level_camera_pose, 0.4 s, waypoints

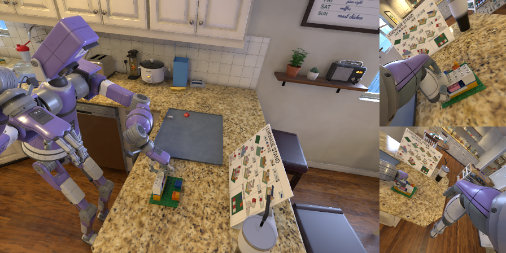R -316 394 395, 0 100 0, 97 0 -24, 96, tips 15 -12 123, 21 106 124, 4 106 125, -13 107 122. L -75 688 582, 4 100 -4, -99 4 11, 17, tips 17 -25 106, 18 -68 107, 6 -46 62, -10 -43 56. Base. Camera 782, 5 58 81, 100 -8 0
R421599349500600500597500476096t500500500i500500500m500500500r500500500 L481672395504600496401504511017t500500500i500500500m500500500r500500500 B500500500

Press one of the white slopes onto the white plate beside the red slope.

R421599348 L481672396503600496401503511017t500501499i500499500m500501501
